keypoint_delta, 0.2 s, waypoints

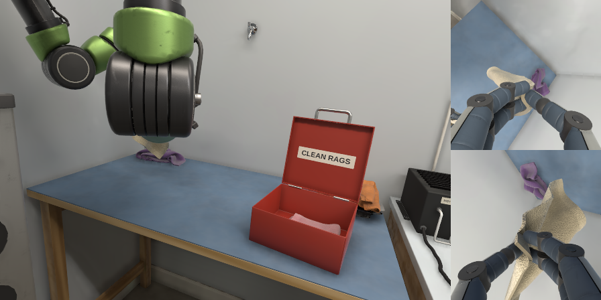R -165 124 913, -31 36 88, -66 58 -47, 0, tips 0 -8 145, 12 5 148, -12 4 147. L -284 -55 996, -35 89 28, -17 -36 92, 0, tips 0 7 145, 12 -4 147, -12 -3 147. Base. Camera 397, 2 25 97, 100 -7 0

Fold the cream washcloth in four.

R525485492494512494498514492t500526485i500477487m500481489 L493505487520503512519506503t500475485i500520489m500521488 B500500500
